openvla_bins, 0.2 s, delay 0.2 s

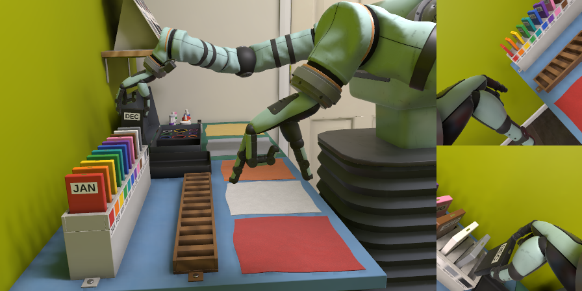R -221 -85 928, -7 97 25, -100 -6 -7, 34, tips 13 8 105, 13 70 105, 5 38 53. L 71 40 489, 3 97 24, 100 -4 4, 61, tips 13 11 103, 13 -89 104, 5 -37 62. Base. Camera 345, -3 -97 -25

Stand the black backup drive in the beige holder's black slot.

129 132 129 128 128 128 58 128 128 128 128 128 128 128 128 128 128 128 128 128 128 128 193 128 128 128 128 128 128 128 128 128 128 128 128
